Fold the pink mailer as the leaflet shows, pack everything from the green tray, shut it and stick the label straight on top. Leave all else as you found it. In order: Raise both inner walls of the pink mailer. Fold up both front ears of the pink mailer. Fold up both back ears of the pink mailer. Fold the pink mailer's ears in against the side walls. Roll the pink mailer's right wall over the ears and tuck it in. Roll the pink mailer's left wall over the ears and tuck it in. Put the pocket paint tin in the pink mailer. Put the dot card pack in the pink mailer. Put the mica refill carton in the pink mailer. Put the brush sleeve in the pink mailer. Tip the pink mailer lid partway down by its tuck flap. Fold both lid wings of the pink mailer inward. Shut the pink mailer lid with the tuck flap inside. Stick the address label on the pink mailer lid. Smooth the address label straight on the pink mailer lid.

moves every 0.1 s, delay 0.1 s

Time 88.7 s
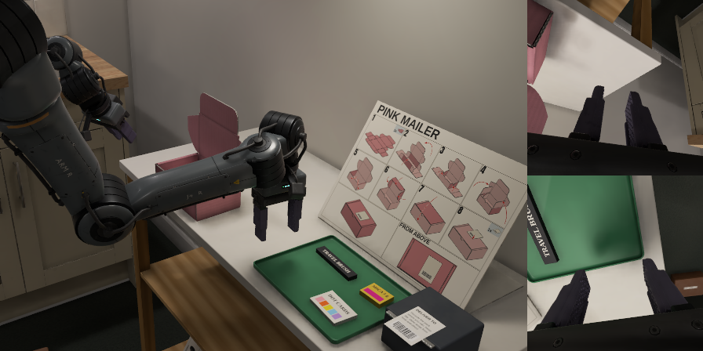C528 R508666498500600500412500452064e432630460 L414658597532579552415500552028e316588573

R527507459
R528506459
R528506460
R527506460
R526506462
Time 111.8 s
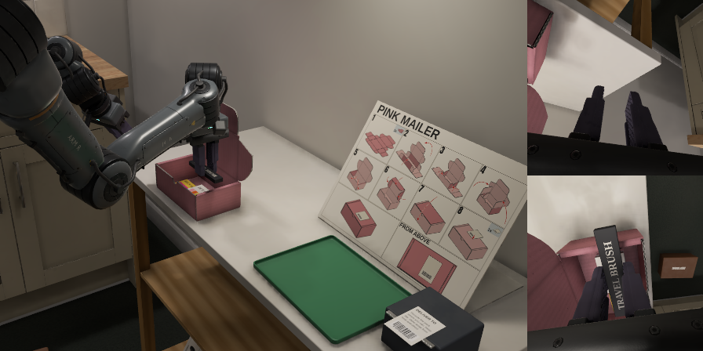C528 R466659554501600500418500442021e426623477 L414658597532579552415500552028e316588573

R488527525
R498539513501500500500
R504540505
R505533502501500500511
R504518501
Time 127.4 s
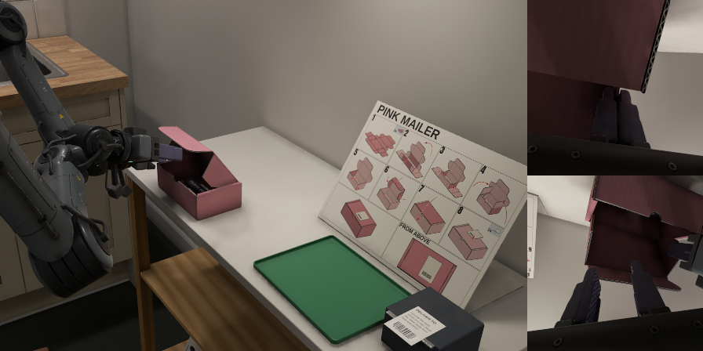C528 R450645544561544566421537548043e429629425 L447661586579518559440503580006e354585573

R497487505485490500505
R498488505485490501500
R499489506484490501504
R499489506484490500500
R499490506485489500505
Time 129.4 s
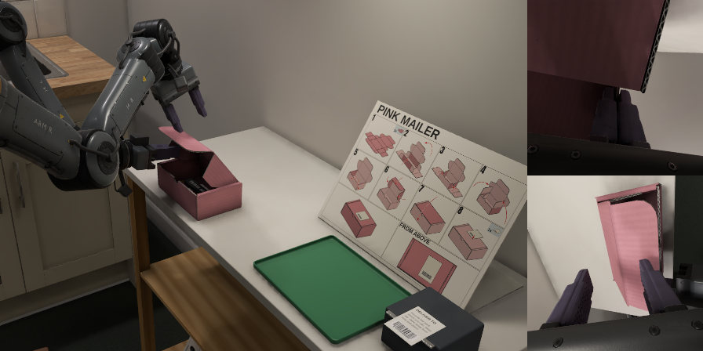C528 R458633564530593521424537447057e423613469 L447661586579518559440503580006e354585573

R495527493
R496520494
R499506498
R500500501
L498500500
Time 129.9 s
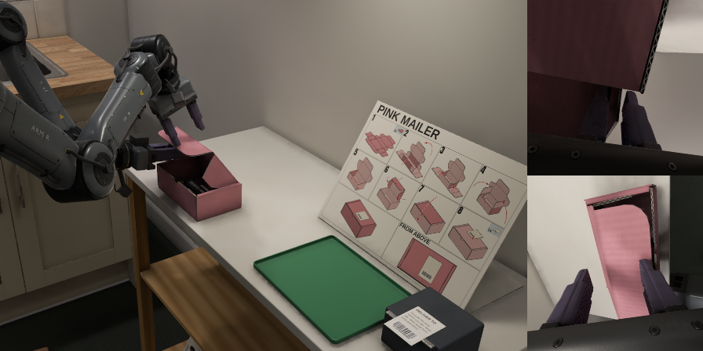C528 R457641562531593521424537447057e422616466 L447661586579518559440503580020e354585573

L489498493e495504502
L480496487e490507504
L476496485e488509504
L477496488500501500500e487508505
L483498499500506503500e478499514
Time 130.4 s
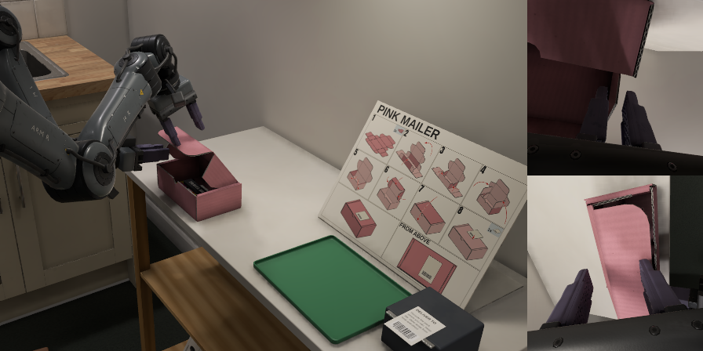C528 R457641563530593521424537447057e422616466 L438660579579518558440503580020e349588575

L489500510499511506500e468488524
L492501517498514507500e466482526
L495502517498514508500e468481522
L502503514496511510500e474482517
L510504512495507512500e482484512
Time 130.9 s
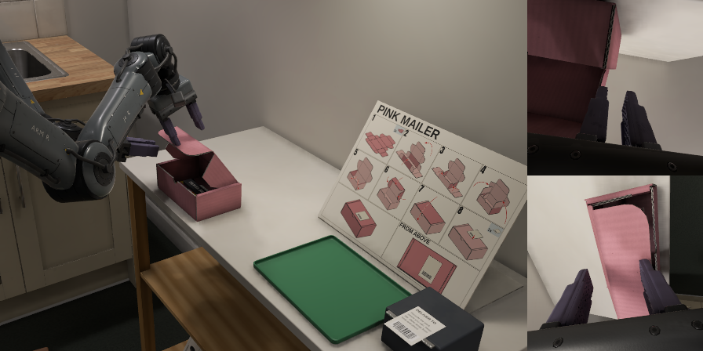C528 R457641563530593521424537447057e422616466 L434660585586530541457500591020e335581585

L518504511495503514500e491487507
L520505509494501514500e501493502
L515508505496500509500e506499498
L508513502e508507495
L502516498e502514495
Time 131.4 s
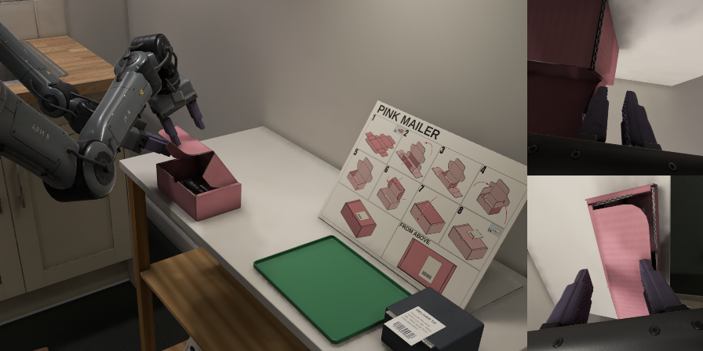C528 R457641563531593521424537447057e422616466 L443664590580550533461500592020e332578587

L498515497e495516496
L494516497e496514496
R499501499 L493519496
R499506499 L493519496
R499510499
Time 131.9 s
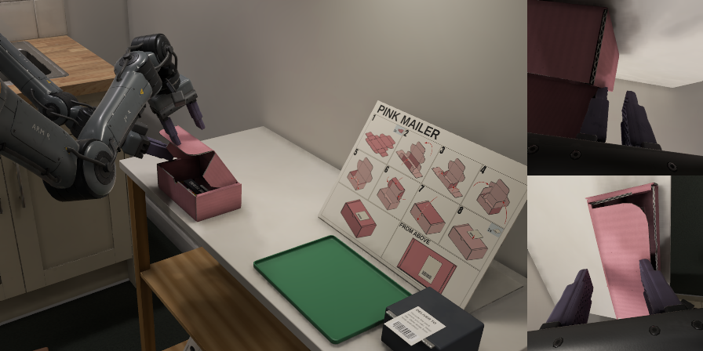C528 R457641563531593521424537447057e422616466 L443666590582547533461502592020e331582586

R501513499
R502515500500500500492
R503515500
R503514501500500500487
R504513501
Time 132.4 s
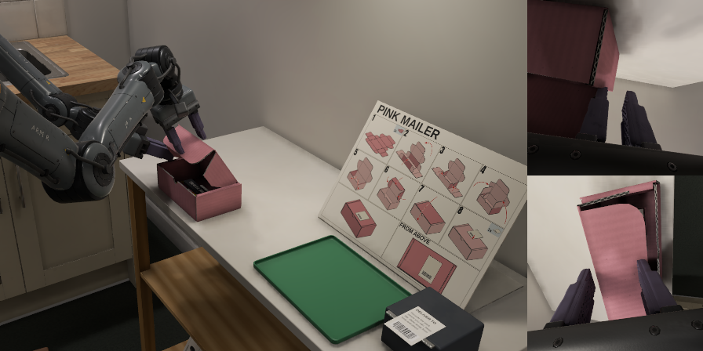C528 R458648564530593521424537447046e422616466 L443666590582546533461503592020e330583586

R505513501
R505512502
R504511501
R503508500
hold
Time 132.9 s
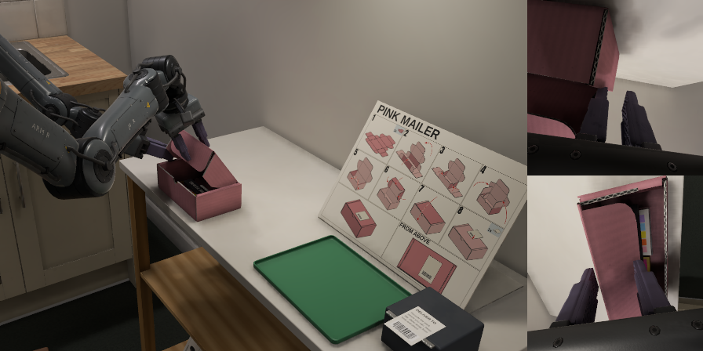C528 R461653566530593521424537447044e422615467 L443666590582546533461503592020e330583585

hold
hold
R497503495500501500485
R494506492500501500484
R492510491
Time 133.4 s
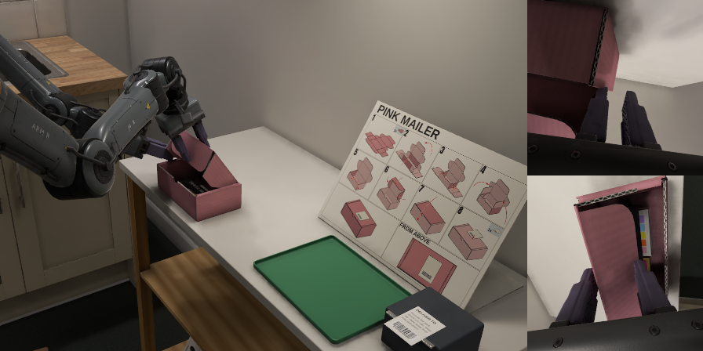C528 R461653566530593521423537448045e422616467 L443666590582546533461503592020e330583585

R491513491
R492514492499501500495
R493515493
R494516494
R496516495499500501505
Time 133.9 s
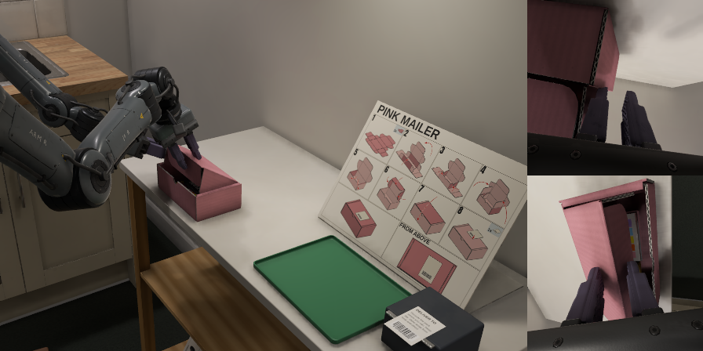C528 R457659563531592522423538448030e421619463 L443666590582546533461503592020e331583585

R498513496
R498511496500500500519
R495511494500500499500
R491510492500500499511
R490511492501500498500
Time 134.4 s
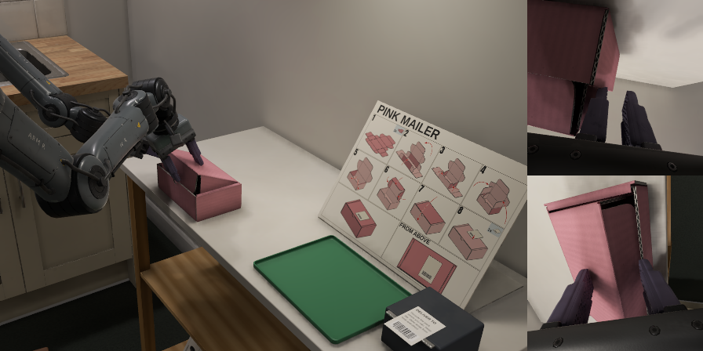C528 R455664561532592522424539448063e420621460 L443666590582546533461503592020e330583586

R491512493502500497500
R491514494502500496500
R492515494502500496500
R493513495502500497500
R494511495
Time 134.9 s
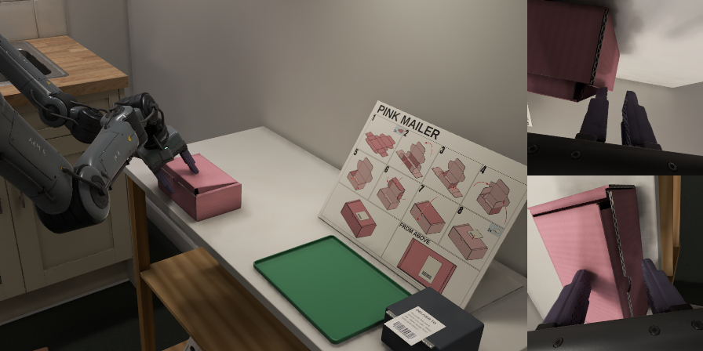C528 R453669560539588526427547450062e421623455 L443666590582546533461503592020e330583586

R495510496
R496509497
R497507497
R497504497
R497503497499500501500
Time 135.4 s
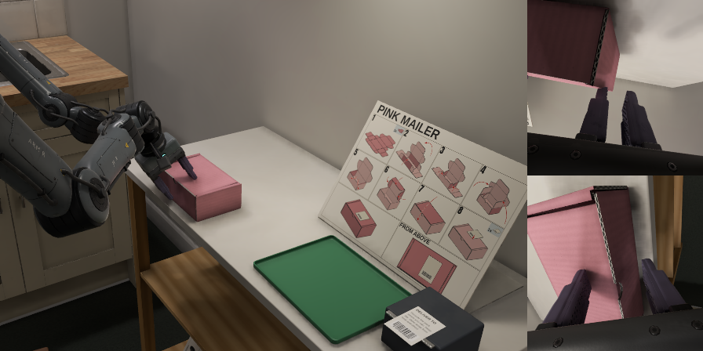C528 R452673559540588527427548451062e421624454 L443666590582546533461503592020e330583586

hold
R497499496 L493517497
R494481492 L496509498
R494463486500501500495 L498499500
R505465475503504498500 L500489500
R519478463505506496490 L501480500
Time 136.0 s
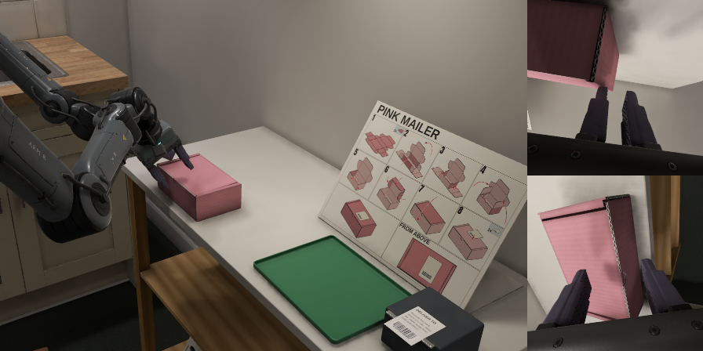C528 R452661553541587527427549453062e425625448 L443664590580549533461501592020e330580587

R528487457506507494500 L504477499e499483506
R531492456506508494485 L505480497500501502497
R531495456506507495500 L505487497500503504500
R531495455507507494494 L504494497500505505500
R530495455507508494500 L504498496500506505500
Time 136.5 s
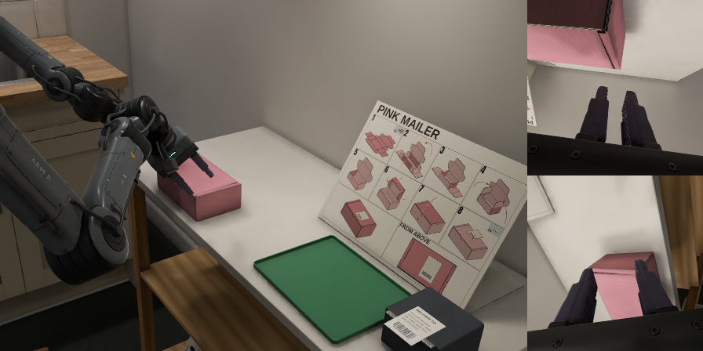C528 R467656532552580531427560468041e434627428 L445655589579553531464499593020e329574589

R531495455506508494495 L505498495499507505497
R531495456506508494500e505492458 L505498495499507505500
R531495456507507494495e500492459 L505499495500506506500
R530497456506507494500e499490459 L505499495500506506500
R532496455506508494495e498489460 L506499494500506506497
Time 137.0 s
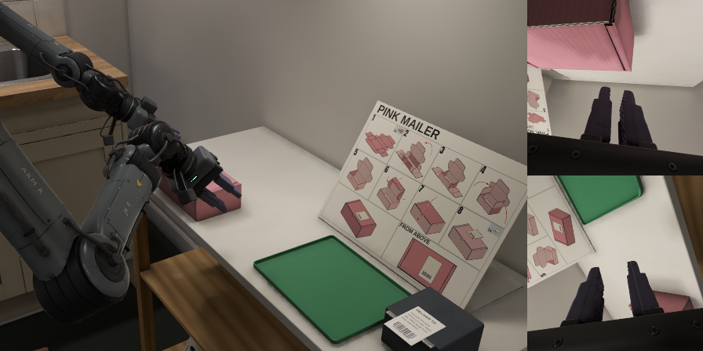C528 R485653508564569533431571487031e439623404 L447654587577561521476497597014e332569589

R531497455506507495500e494490462 L506499495500506505500
R530498455505506495500e490490462 L506499495499506505500
R530498455502501495500e486489462 L506499494499507506500
R530498456499496496500 L506498495500507506500
R529499456497494496500 L506499495500506506500
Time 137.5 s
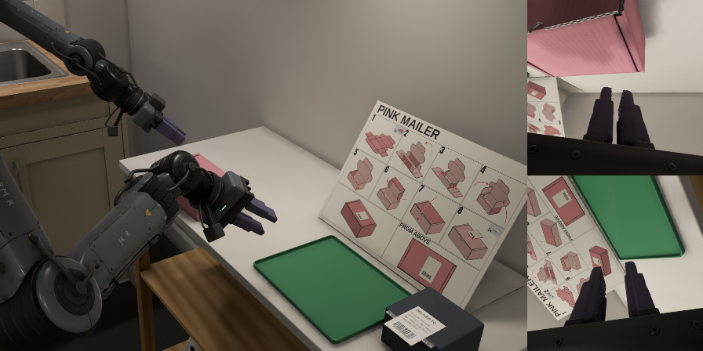C528 R503651483573560533437578498026e435617382 L451653584572569510489496599011e337565588

R529501456497494496500 L505499494499506505497
R529501456497493497500 L506498495499506505500
R529501456497493497500 L506499495500506506496
R530501455497494497500 L506498494500506506500
R529501456497494496500 L505498494500507505500
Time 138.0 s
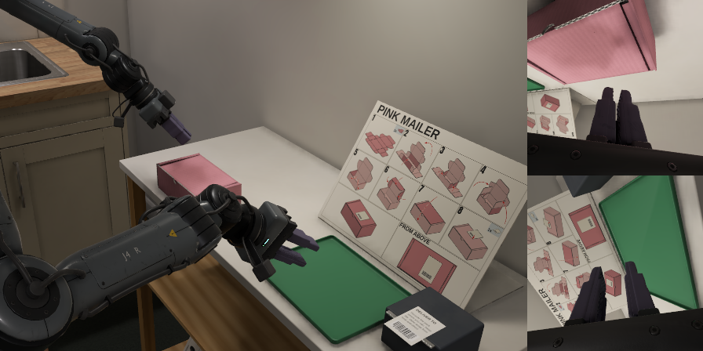C528 R520651460572557539443581486026e433604364 L454652581565576502501497600005e343562586

R528502456497494496500 L505498496500506505500
R528502456497494497500 L504499495499506506495
R529502456497493497500 L505499495499506506500
R529502457497493496500 L505498496500506505500
R527501459497494496500 L504498496500505505500
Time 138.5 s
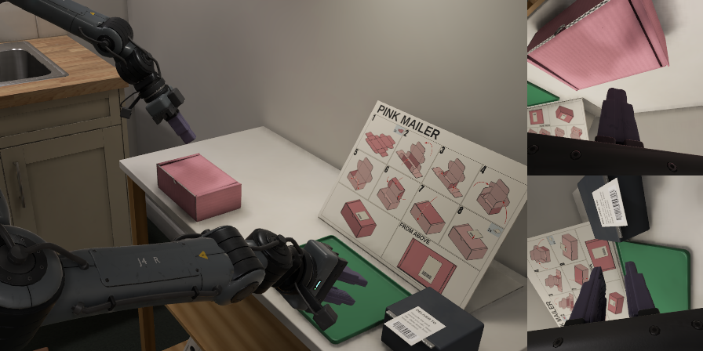C528 R537652436571554545451584475026e436590355 L457651578556582493513499599000e350559583

R524501464497495497500 L503499496500504504500
R514501478 L503500497500503502500
R504500493
L499500501
hold
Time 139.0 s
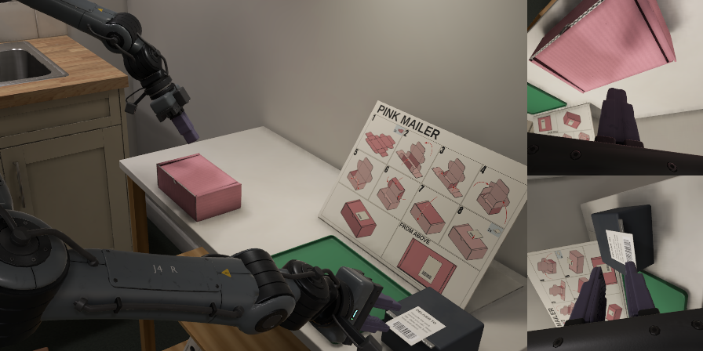C528 R546653424570553548456585470026e438585354 L458651577552585490519500598000e354558580

hold
hold
R501507500504500495500
R502513500507500489497
R500517499508500487500
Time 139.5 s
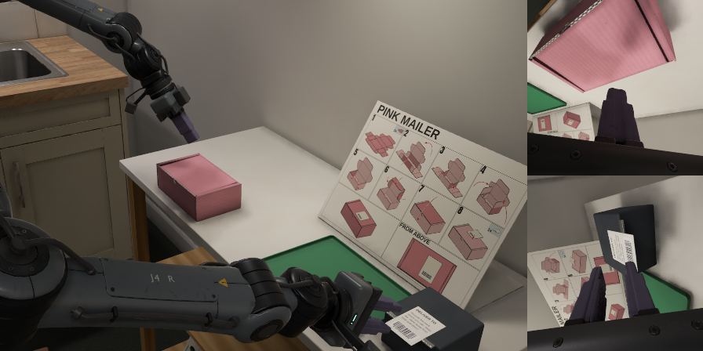C528 R546654424573548549460588474026e437588354 L459651577552585490519500598000e354558581

R501515499508501487500
R502514499508501487500
R502513500508500487496
R505513502507500487500
R509511505506501489500
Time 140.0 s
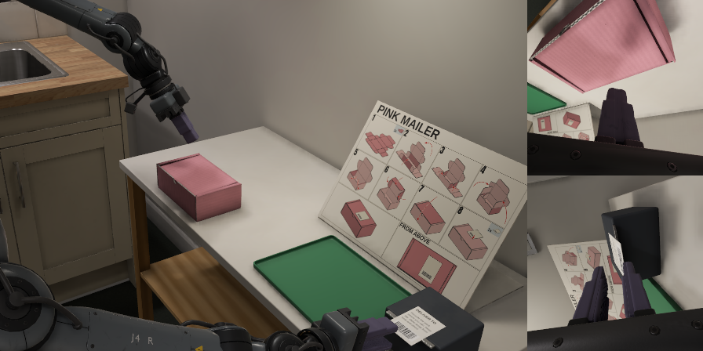C528 R548663424582518555485598490021e429609366 L458651577552585490519500598000e354558581

R516508511505500493500
R521505513503500496500
R515501508
R505501502
hold
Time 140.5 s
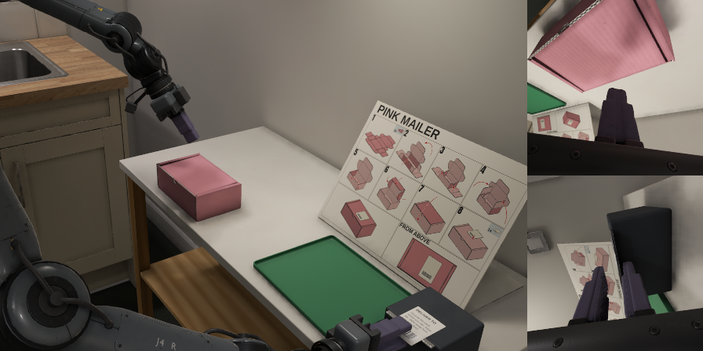C528 R554665429583509555493600495021e434615377 L458651577552585490519500598000e354558581

R499500500500500500479
hold
R500500500
hold
hold
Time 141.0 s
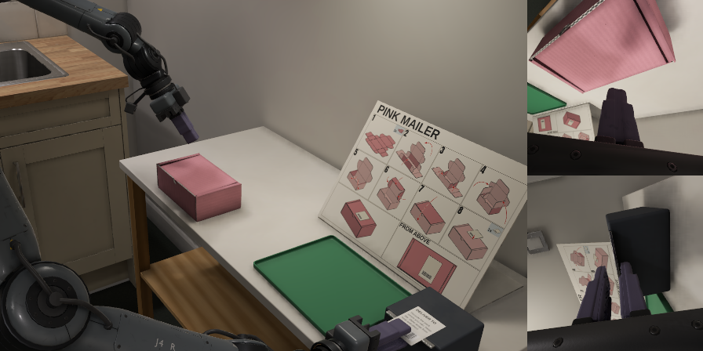C528 R554665429583509555493600495009e434615377 L458651577552585490519500598000e354558581

hold
hold
hold
R490488504500502503500 L502501499
R478477511501504506500 L503501498
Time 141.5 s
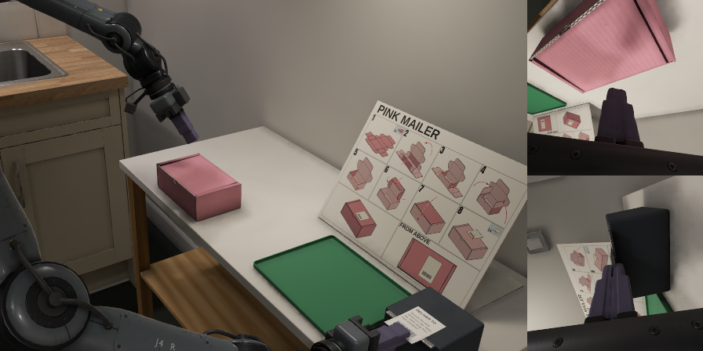C528 R554665429583509555492600495000e434615377 L458651577552585490519500598000e354558581

R471483523502506510500 L503502496
R472493537503508512500 L503502497
R473498544503508513500 L504500499
R472499544503508514500 L504500498
R471500542502509514500 L504501496
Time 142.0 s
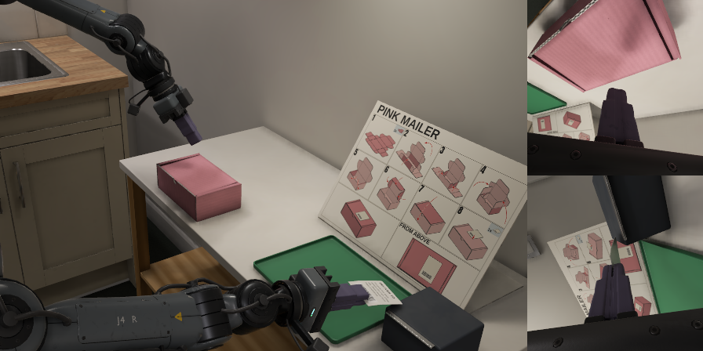C528 R538659445586526544471596501000e424614368 L461651576552585490519500598000e356559579

R472500542502509514500 L504501497
R472500543503509515500 L504501498
R471500543503509515500 L504501497
R471501543503509514500 L504501497
R471501543502508513500 L503501498
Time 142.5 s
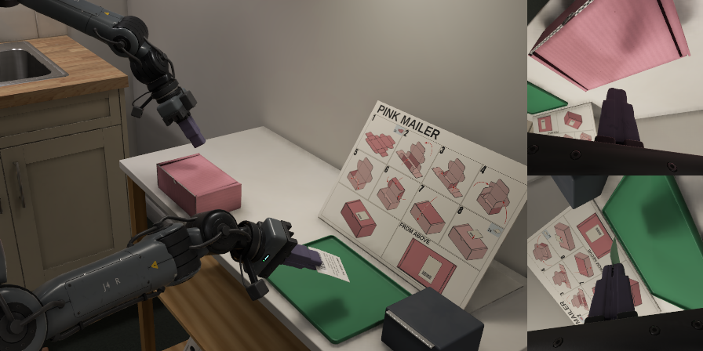C528 R521658468582548531447584512000e419624380 L463652574552585490519500598000e358560578

R471500544 L504501498e505497496
R472499545499499500500 L504500497e505496496
R473500545498494494500 L503500497e504501498
R473499546497491490500 L503502497e503504498
R472499545496490489500 L503502497e504501497
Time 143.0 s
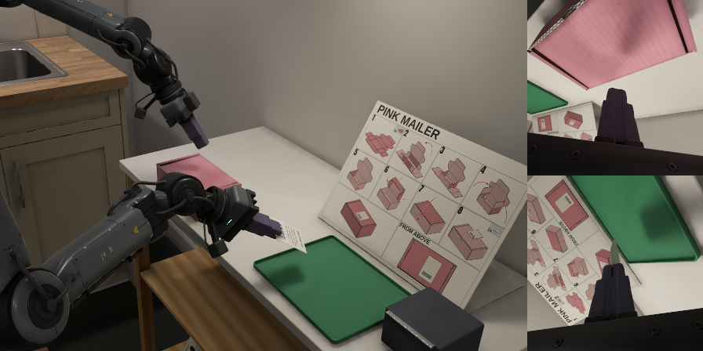C528 R505658492580551531444582511000e420630396 L465653573552585490519500598000e361559576

R473499545496490488500 L504500498500499500500e504501497
R473499547497490488500 L504500498e503500497
R472500547497490488500 L502501498e503501498
R472500546497490488500 L503500498
R472500546497490488500 L503501498
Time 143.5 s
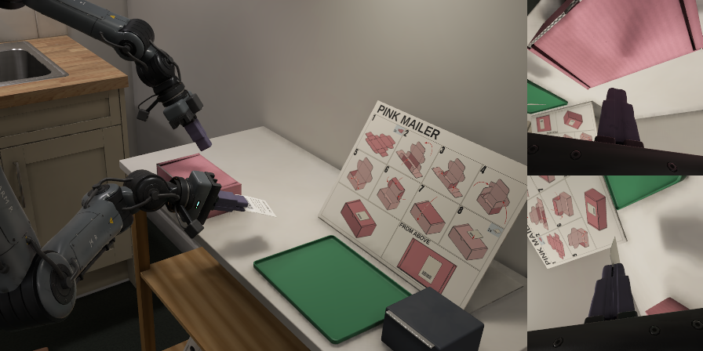C528 R488658517583534544464593497000e419633410 L467653572552585491518500598000e362560575

R471500546497490489500 L503501497
R471500546497491490500 L503501498
R471502546498494493500 L503501498
R472503545499497496500 L503500498
R472504544 L502500498
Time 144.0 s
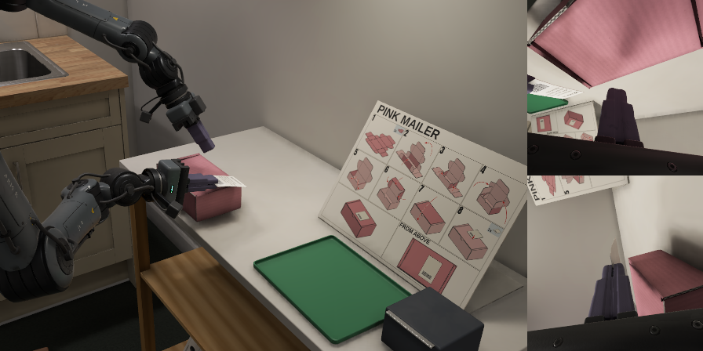C528 R471658542581521555482598489000e414635427 L468653570552585490518500598000e364561573

R473506542e485493543 L502501498
R478509535e486491538 L502501498
R484512526 L503501499
R491509513 L502501499
R497504504
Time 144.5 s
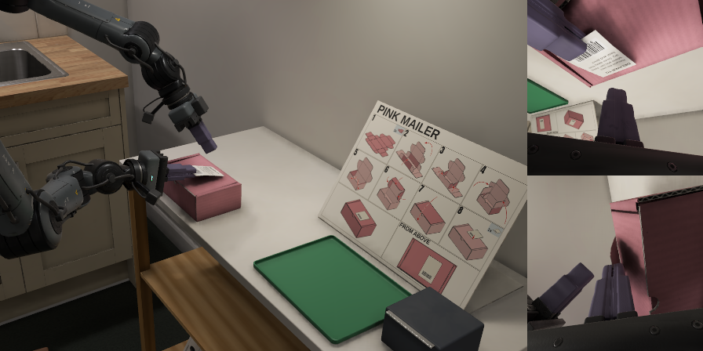C528 R459663561581521556483598489000e404631449 L470654570552585490518500598000e365561572

hold
hold
hold
hold
hold
hold
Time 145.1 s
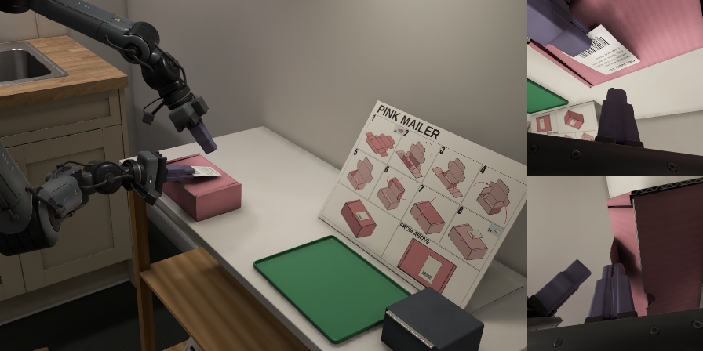C528 R458663561580521556483598488000e403631450 L470654570552585491518500598000e365561572

hold
R501501499 L503519495
R501502499 L506536491
L505531492
R499501500 L502516498
L500508502
